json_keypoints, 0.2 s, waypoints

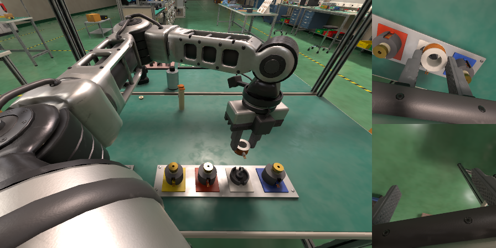R 250 -420 282, 0 1 -100, 20 98 1, 110. L 375 160 110, 1 1 -100, 84 -54 1, 37. Base. Head 49 41. Camera 95 63 403, 50 56 -66, 75 -66 0
{"right": {"points": [249.5, -421.0, 401.8, 236.8, -484.0, 281.4, 262.6, -356.5, 282.3]}, "left": {"points": [373.8, 159.2, 229.7, 399.2, 144.3, 109.8, 350.9, 175.5, 109.5]}, "base": [0.0, 0.0, 0.000], "head": [0.849, 0.721]}

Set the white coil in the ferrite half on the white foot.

{"right": {"points": [249.6, -421.0, 401.7, 237.0, -484.0, 281.2, 262.8, -356.6, 282.1]}, "left": {"points": [351.9, 134.1, 221.3, 375.0, 119.3, 101.3, 329.0, 148.5, 101.3]}}
